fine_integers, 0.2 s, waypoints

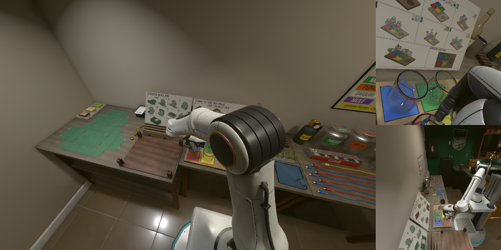R 531 255 130, 0 0 -100, 70 -71 0, 20, tips 22 37 176, 22 93 178, 9 64 89, -14 60 80, -31 59 73. Base. Camera 21 178 816, 70 17 -69, 24 -97 0
53123,25452,13048,29072,11856,-47,2020,2170,3691,17633,2171,9302,17760,918,6380,8916,-1415,6042,7980,-3115,5931,7268,0,0,0

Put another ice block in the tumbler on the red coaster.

53127,25428,13020,29070,11855,-57,471,2370,4591,17433,2271,8502,17560,918,6393,8925,-1433,6077,7939,-3023,5881,7296,0,-7,-1
